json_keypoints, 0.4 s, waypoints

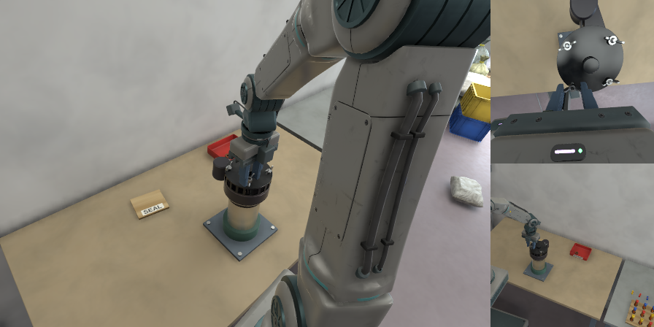R 354 -208 1053, 0 0 -100, -10 -99 0, 31. Base. Camera 65 210 1529, 45 -61 -65, -75 -66 10
{"arm": {"points": [353.6, -208.4, 1173.0, 356.1, -182.9, 1053.1, 351.0, -233.4, 1053.0]}, "base": [0.0, 0.0, 0.000]}

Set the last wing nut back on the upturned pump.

{"arm": {"points": [353.0, -207.7, 1158.4, 358.8, -187.9, 1038.4, 347.5, -227.3, 1038.3]}}
